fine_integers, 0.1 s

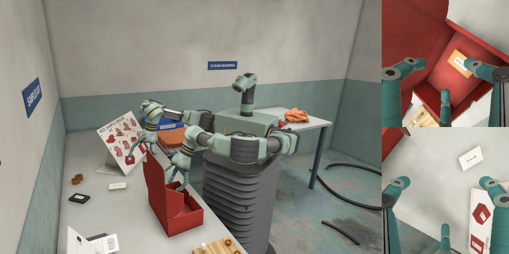R 383 -371 166, 18 -15 -97, -14 -98 12, 125, tips 0 -72 148, 61 35 149, -61 35 149. L 438 -140 128, 46 -19 -86, -74 -62 -26, 71, tips 0 43 146, 37 -22 146, -38 -21 146. Base. Camera 1073 474 701, -74 -59 -33, -63 78 2
38272,-37122,16648,29848,-1908,2874,12528,0,-7177,14815,6085,3500,14920,-6062,3490,14897,43775,-14016,12784,-26787,13451,-8066,7053,0,4319,14628,3741,-2176,14643,-3782,-2114,14613,0,0,0

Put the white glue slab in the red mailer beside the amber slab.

37645,-39410,15644,29836,-1911,2870,13024,0,-7247,14664,6274,3624,14659,-6247,3609,14638,43802,-13962,12776,-26793,13447,-8063,7078,0,4309,14631,3772,-2192,14647,-3822,-2135,14614,2,8,2
